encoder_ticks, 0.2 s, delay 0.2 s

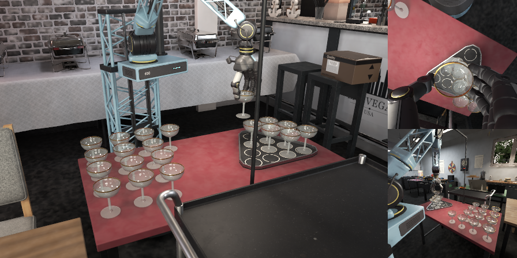R joints 19 39 40 103 -32 50 -59, 710 114 266, 0 0 -100, -8 100 0, 79, tips 0 -49 176, 30 43 178, 0 54 178, -30 45 178. Torso joints 550. Base. Camera 1633 -997 689, -70 61 -39, 66 75 -1
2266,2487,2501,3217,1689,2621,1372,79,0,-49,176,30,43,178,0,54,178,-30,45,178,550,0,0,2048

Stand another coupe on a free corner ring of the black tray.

2165,2488,2482,3240,1692,2590,1497,65,0,-40,175,30,40,178,0,48,178,-30,40,178,550,0,0,2048
